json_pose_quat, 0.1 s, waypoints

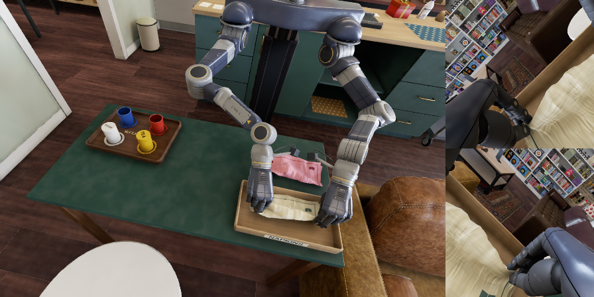R 692 -4 50, 22 -1 -98, 96 18 22, 0, tips 15 39 125, 25 50 126, 5 49 127, -11 43 56, -22 42 51. L 695 188 50, 22 0 -98, -96 20 -21, 0, tips 15 -39 125, 25 -50 126, 9 -51 126, -10 -43 56, -22 -42 51. Base. Camera 997 -114 670, -64 -6 -77, -18 98 8
{"right": {"position": [0.692, -0.004, 0.050], "rotation": [0.088, 0.638, 0.762, 0.069], "gripper": 0.000, "thumb": [0.015, 0.039, 0.125], "index": [0.025, 0.050, 0.126], "middle": [0.005, 0.049, 0.127], "ring": [-0.011, 0.043, 0.056], "little": [-0.022, 0.042, 0.051]}, "left": {"position": [0.695, 0.188, 0.050], "rotation": [0.085, -0.630, 0.768, -0.069], "gripper": 0.000, "thumb": [0.015, -0.039, 0.125], "index": [0.025, -0.050, 0.126], "middle": [0.009, -0.051, 0.126], "ring": [-0.010, -0.043, 0.056], "little": [-0.022, -0.042, 0.051]}, "base": [0.000, 0.000, 0.000]}

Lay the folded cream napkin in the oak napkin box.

{"right": {"position": [0.713, -0.003, 0.036], "rotation": [0.114, 0.635, 0.758, 0.091], "thumb": [0.017, 0.060, 0.117], "index": [0.021, 0.041, 0.122], "middle": [0.005, 0.038, 0.121], "little": [-0.022, 0.041, 0.051]}, "left": {"position": [0.714, 0.190, 0.036], "rotation": [0.113, -0.627, 0.765, -0.092], "thumb": [0.016, -0.059, 0.117], "index": [0.021, -0.041, 0.122], "middle": [0.006, -0.040, 0.121], "ring": [-0.011, -0.043, 0.056], "little": [-0.022, -0.042, 0.050]}}
